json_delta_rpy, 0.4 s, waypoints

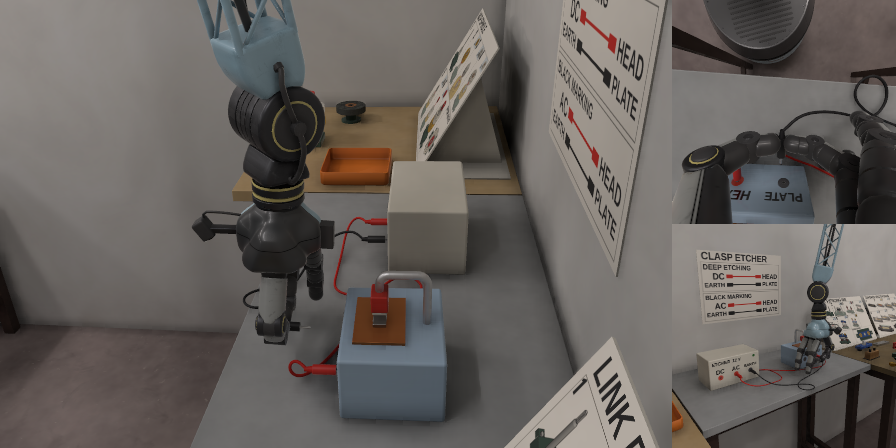R 523 30 51, -6 0 -100, 27 96 -2, 3, tips 0 -17 156, 30 95 176, 0 10 159, -30 94 176. Camera 502 -650 547, 13 88 -46, 99 -17 -5

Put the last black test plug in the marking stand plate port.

{"arm": {"position": {"x": 9.4, "y": 0.0, "z": -3.6}, "rotation": {"roll": 0.1, "pitch": -0.3, "yaw": 0.3}, "grip": 0.00, "thumb": {"thumb_x": 0.0, "thumb_y": 12.0, "thumb_z": -7.2}, "index": {"index_x": 0.0, "index_y": -0.4, "index_z": 0.2}, "middle": {"middle_x": 0.0, "middle_y": -20.6, "middle_z": -13.8}, "ring": {"ring_x": 0.0, "ring_y": 0.6, "ring_z": 0.0}}}
